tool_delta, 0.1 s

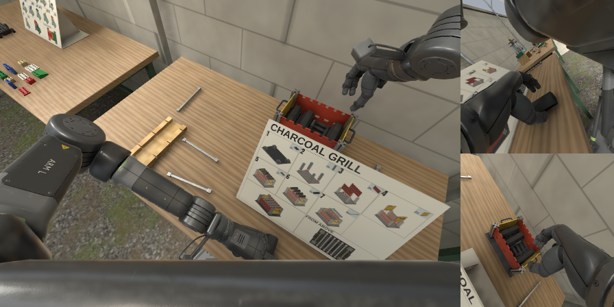R 299 354 379, 0 100 0, 9 0 100, 40, tips 15 19 124, 24 75 126, 6 74 125, -10 40 66, -22 39 60. L 77 625 45, 40 90 -19, -81 44 39, 57, tips 15 -11 125, 24 -83 125, 6 -82 126, -10 -40 66, -21 -39 60. Base. Head 0 58. Camera 1457, 0 85 53, 100 0 0

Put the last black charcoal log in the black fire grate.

R500500500500500500501t500500500i500500500m500500500r500500499l500500500 L501501520500500499492t500496500i500505500m500506500r500500500l500500500 B500500500
